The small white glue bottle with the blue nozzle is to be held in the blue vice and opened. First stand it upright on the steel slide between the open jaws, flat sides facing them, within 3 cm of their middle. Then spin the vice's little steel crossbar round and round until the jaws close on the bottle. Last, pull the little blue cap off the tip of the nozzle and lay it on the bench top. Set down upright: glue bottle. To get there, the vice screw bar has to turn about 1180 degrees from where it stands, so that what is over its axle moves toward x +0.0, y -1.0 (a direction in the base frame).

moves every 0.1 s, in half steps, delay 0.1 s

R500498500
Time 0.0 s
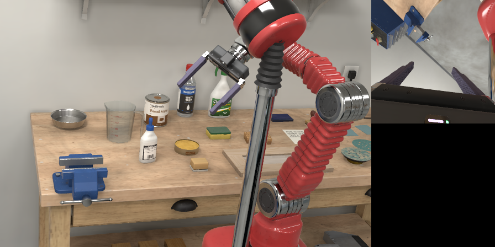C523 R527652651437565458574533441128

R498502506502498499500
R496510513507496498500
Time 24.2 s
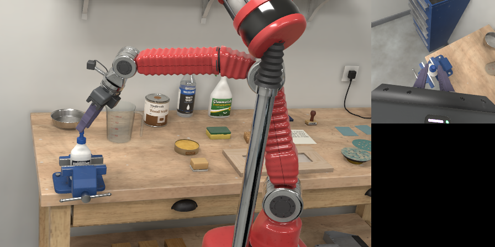C523 R441688660453587518536500593030

R493512504
R496504501
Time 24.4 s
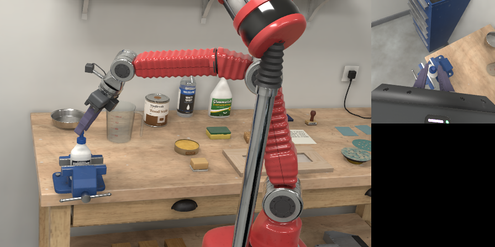C523 R440691661453587518536500593030

hold
hold
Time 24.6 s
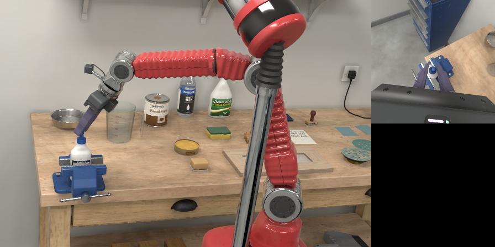C523 R440691661453587518536500593030

R500498500500500500470
hold
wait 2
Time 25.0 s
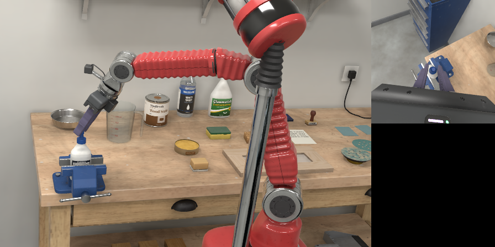C523 R440691661453587518536500593030

hold
hold
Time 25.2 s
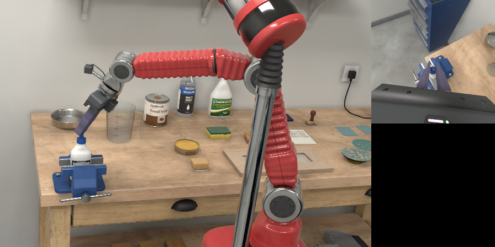C523 R440691661453587518536500593016

hold
hold
R499496496
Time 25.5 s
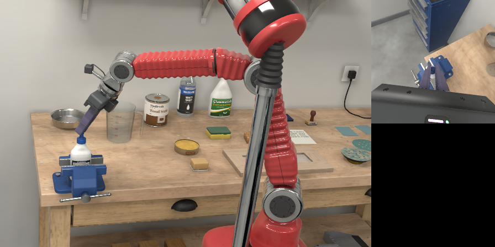C523 R440691661453587518536500593014

R499494496
R499488496
R499478496
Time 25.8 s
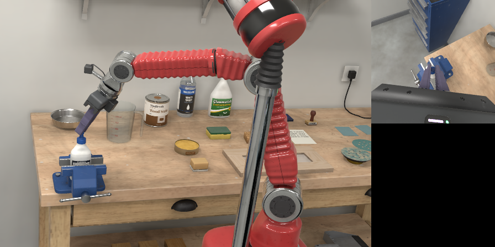C523 R440691661454587518536499593014

R501468498
R500464500
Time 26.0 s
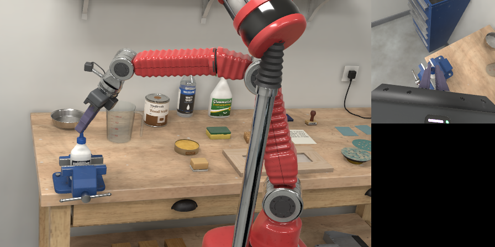C523 R440689661453587518536500593014

R500466500
R500472500
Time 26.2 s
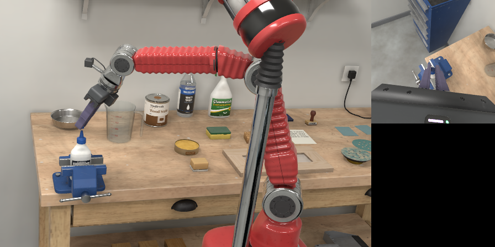C523 R440685661453587518536500593014

R500482500
hold
